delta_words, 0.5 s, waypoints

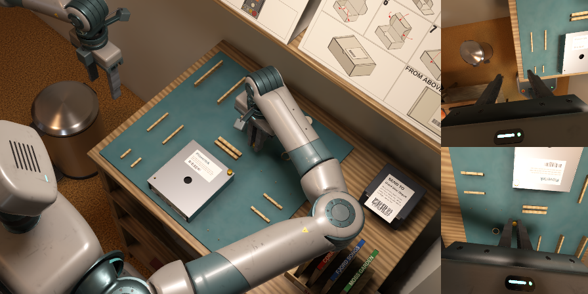R 130 1255 753, 1 100 1, -68 0 73, 12. L -256 1145 853, 0 100 0, 75 0 -67, 72. Base. Camera 1331, 3 86 51, 100 -3 0

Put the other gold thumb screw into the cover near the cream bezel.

R left 130 up 10 near 50 tipnear 1 ccw 37 close 12 L right 1 tipaway 0 B500500500
